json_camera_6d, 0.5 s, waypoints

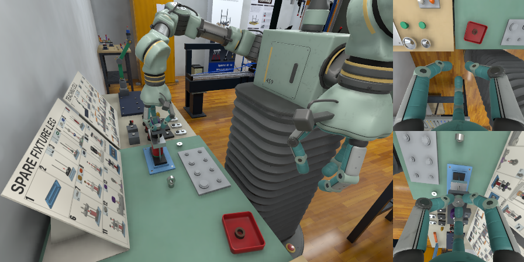R -134 -22 647, -7 82 57, -100 -7 -1, 18, tips 0 -17 145, 15 8 146, -15 9 146. L 208 70 317, -3 86 51, -79 -34 51, 29, tips 0 23 146, 20 -11 146, -20 -11 146. Base. Camera 505, 4 -86 -51
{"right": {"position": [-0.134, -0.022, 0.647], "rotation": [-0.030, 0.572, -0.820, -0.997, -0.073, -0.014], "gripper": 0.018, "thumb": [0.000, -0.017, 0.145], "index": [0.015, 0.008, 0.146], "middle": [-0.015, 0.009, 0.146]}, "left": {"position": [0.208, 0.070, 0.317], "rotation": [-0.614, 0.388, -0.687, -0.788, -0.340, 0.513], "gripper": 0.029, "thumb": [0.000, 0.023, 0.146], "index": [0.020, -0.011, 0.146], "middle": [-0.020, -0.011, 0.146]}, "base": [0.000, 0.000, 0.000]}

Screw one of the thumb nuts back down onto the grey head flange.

{"right": {"position": [-0.134, -0.023, 0.646], "rotation": [-0.932, 0.151, -0.328, -0.355, -0.555, 0.752], "gripper": 0.004, "thumb": [0.000, -0.005, 0.139], "index": [-0.002, -0.001, 0.137], "middle": [0.001, -0.001, 0.136]}, "left": {"position": [0.209, 0.070, 0.317], "rotation": [-0.614, 0.388, -0.687, -0.788, -0.340, 0.513], "gripper": 0.029, "thumb": [0.000, 0.022, 0.146], "index": [0.020, -0.012, 0.146], "middle": [-0.020, -0.011, 0.146]}, "base": [0.000, 0.000, 0.000]}
